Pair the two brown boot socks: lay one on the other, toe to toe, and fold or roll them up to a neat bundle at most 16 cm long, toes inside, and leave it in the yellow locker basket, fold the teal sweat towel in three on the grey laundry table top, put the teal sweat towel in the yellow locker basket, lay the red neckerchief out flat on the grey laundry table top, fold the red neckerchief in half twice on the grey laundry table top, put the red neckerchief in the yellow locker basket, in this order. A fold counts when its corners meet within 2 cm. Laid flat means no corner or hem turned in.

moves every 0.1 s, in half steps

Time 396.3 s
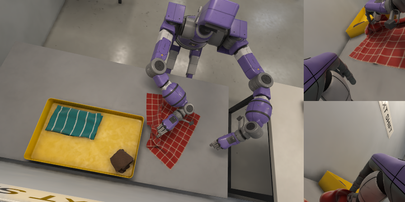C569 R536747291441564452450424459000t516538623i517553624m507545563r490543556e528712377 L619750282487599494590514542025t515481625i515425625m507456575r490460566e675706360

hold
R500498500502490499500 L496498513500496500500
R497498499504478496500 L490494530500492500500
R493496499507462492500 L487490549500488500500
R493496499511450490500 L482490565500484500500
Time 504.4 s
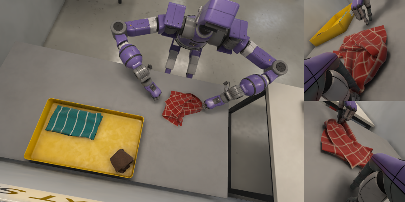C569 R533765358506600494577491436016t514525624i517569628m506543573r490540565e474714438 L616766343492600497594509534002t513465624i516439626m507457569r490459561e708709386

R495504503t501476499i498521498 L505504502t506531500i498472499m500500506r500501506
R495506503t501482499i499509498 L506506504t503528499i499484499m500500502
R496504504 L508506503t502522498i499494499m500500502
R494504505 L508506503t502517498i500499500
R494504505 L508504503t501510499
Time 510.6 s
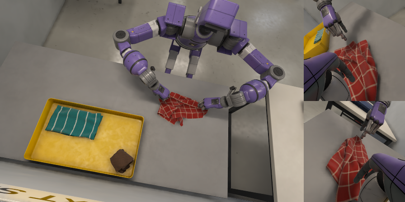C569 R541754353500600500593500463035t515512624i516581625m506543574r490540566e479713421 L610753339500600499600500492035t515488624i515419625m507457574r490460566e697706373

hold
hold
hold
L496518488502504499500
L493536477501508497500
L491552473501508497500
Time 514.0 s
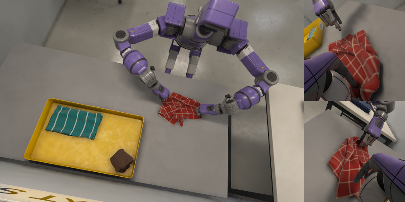C569 R541754354500600500593500463035t515512624i516581625m506543574r490540566e479713421 L608766334501600500599499486012t515472624i515432625m507457574r490460566e691712369

Lt500496500
Lt500496500i500505500
L503508501t501495500i501506500
Li501506500
L503510501t500495500i501506500
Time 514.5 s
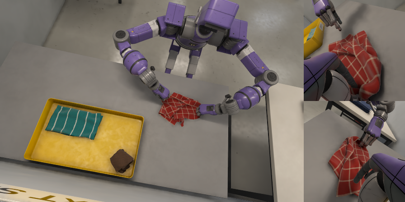C569 R541754353500600500593500463035t515512624i516581625m506543574r490540566e479713421 L608766334501600500599499486004t515466624i515438626m507457574r490460566e691712369

Lt500495500i501506500
Li501507500
Lt500495500i501507500
Lt500495500i501508499
Lt500495500i501509498
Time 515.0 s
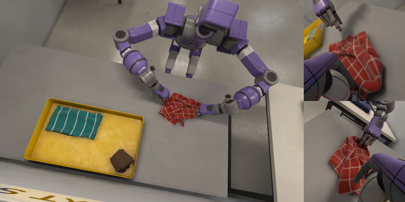C569 R541754353500600500593500463035t515512624i516581625m506543574r490540566e479713421 L608766334501600500599499486000t515460625i516444627m507457574r490460566e691712369

Lt500493500i501505499
Lt501493498i502510497
Lt502484493i504520492m500500498r500500497
Lt502474489i505530486m500500497
Lt503471488i506530486m500500497r500500497
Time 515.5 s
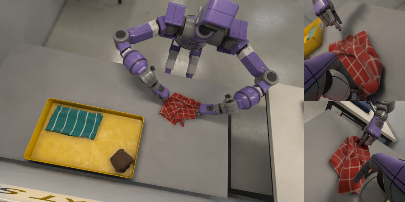C569 R541754353500600500593500463035t515512624i516581625m506543574r490540566e479713421 L608766334501600500599499486000t515459625i516448626m507457572r490460564e691712369

Lm500500497r500500497
L503508501m500500497
Lm500500497r500500497
Lm500500497r500500497
Lm500500497
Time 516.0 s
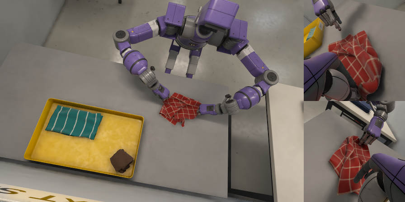C569 R541754353500600500593500463035t515512624i516581625m506543574r490540566e479713421 L608766334501600500599499486000t515458625i516446626m507457568r490460559e691712369

Lm500500497r500499498
Lm500500497r500499498
R504496496500504500500t500499500i499501500 L502502499m500499498
R515484486500516500500 L504488500500496500500r500499499
R528474472500530500500i500501500 L512470501501490502500m500499499
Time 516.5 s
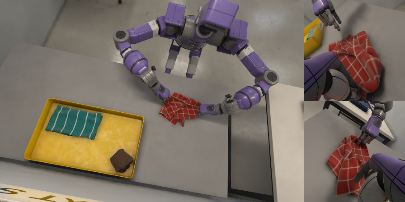C569 R542753352500600500591500459036t515512624i515581625m506543574r490540566e479713420 L609765334501600500599499487000t515458625i516446626m507456564r490458557e691711369

R544470455500544500500 L529454503499482503500m500499499r500499499
R558472442500554500500 L544454507501472502500r500499499
R563480434500560500500 L560466508500464500500
R566488431498562501500e548480426 L568474510500460500500
R568496430498562501500 L573482510500460500500
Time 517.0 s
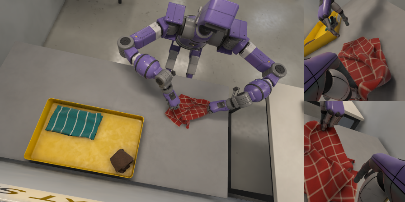C569 R557747337500600501561501421036t515511624i515582625m506543574r490540566e487709405 L621755335500600500599500514000t515458625i516446626m507455563r490457556e704707381

R566498431498560501500 L571486511500462500500
R566502435498560501500 L568490510500466500500
R560502445498556501500 L559492510502472499500
R545504461498544501500 L540496509502482499500
R529506477498530501500 L525498505500490500500
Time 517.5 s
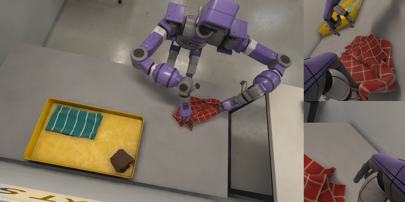C569 R573747322500600501515501401036t515511624i515582625m506543574r490540566e506707387 L637752338500600500591500541000t516458625i516447626m507455563r490457555e714706395

R512504489498514501500 L510500502500496500500
hold
hold
hold
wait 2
R500500500500498500500
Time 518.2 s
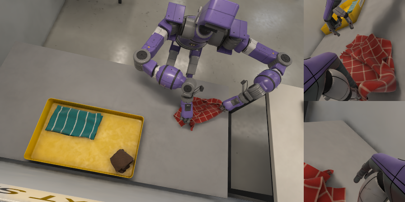C569 R574748320500600500509500400036t515511624i515582625m506543574r490540566e508707385 L638752338500600500591500542000t516458625i516447626m507455563r490457555e715706397

R506502495504490500500
R512504485510480502500
R521506476515466504500e529490483
R529506469521454505500
R534506465522448509500
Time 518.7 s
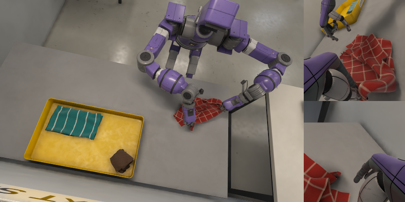C569 R578749316496599511532512406036t515511624i515582625m506543574r490540566e515706382 L638752338500600500591500542000t516458625i516447626m507455563r490457555e715705397

R534510465521448510500
R533520468519448511500
R528538472517454512500
R517556485508474507500
R504566496502490504500
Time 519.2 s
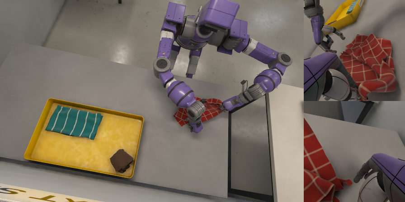C569 R586757309481596523564530429036t515511624i515582625m506543574r490540566e536708375 L639752338500600500591500542000t516458625i516447626m507455563r490457555e715705397

R497550499
R498530501
R500514500
hold
Ri500502501
hold
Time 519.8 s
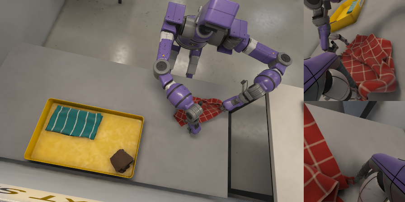C569 R586764309481596521565529429036t515511624i515580625m506543574r490540566e536712375 L638752338500600500591500542000t516458625i516447626m507455563r490457555e715705397

R496506500
R488508495i500503500
R478508488
R473510482501502502500i499504500
R470510481
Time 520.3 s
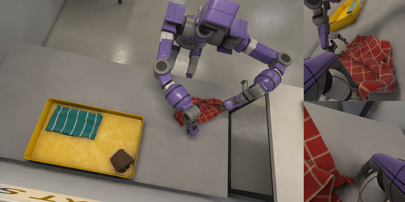C569 R582764307481596521565528429035t515511624i516580625m506543574r490540566e536712375 L638752338500600500591500542000t516458625i516447626m507455563r490457555e715705397

R470510481i499505500
R469512482502502504500
R466512481i498506500
R462510479
R453510474i498507500
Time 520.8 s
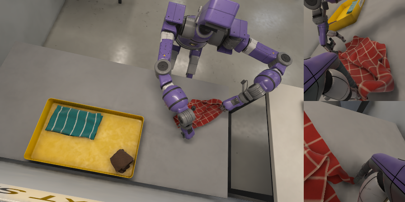C569 R575764302481596521564528429036t515511624i515581625m506543574r490540566e538712375 L638752338500600500591500542000t516458625i516447626m507455563r490457555e715705397

R451508473501506502500
R465494484495526498500i498507500
R485480496487544493500e425494516
R498468505482552491500i499501500e418486519
R505464509482552491500i501496500
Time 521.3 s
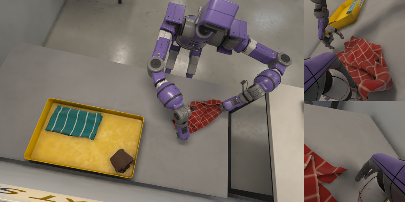C569 R570759299492598516540518410039t515511624i513587625m506543574r490540566e527710377 L638752338500600500591500542000t516458625i516447626m507455563r490457555e715706397

R508464507480552492500i501495500
R507466505478552493500i501496500
R505468506482546496500
R505474506486540498500
R504484503490524498500
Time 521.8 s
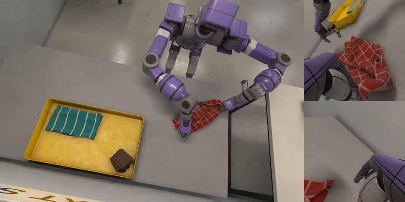C569 R572751300499600501501501400037t515511624i515582625m506543574r490540566e520706379 L638752338500600500591500542000t516458625i516447626m507455563r490457555e715706397

hold
hold
R500500500
R503500501500502500500t500502500i500497500
R512502501500508500500t500504500i500495500
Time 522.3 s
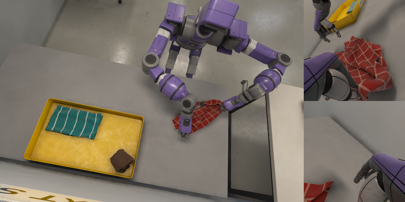C569 R572751300500600500499500400036t515511624i515582625m506543574r490540566e519706380 L638752338500600500591500542000t516458625i516447626m507455563r490457555e715706397

R522506500500514500500t500504500i500495500
R536508500501522502500t500504500i500496500e538494487
R543510501501528502500t500504500e552492483
R538508501500524500500t501505500i501495500
R530508501500518500500t500501500i500499500
